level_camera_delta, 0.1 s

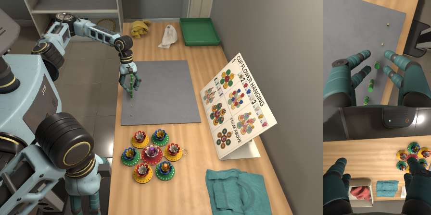R -143 518 182, 0 100 0, -2 0 100, 112, tips 19 -66 131, 19 66 131, -19 66 131, -19 -66 131. L -133 784 795, 12 92 -36, -95 0 -32, 24, tips 19 21 131, 19 -20 131, -19 -20 131, -19 20 131. Base. Camera 881, 2 76 65, 100 -3 0

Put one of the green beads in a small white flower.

R500500500500500500500i500500500m500500500r500500500 L500519501501500500501t500500500i500499500m500500500r500500500 B500500500
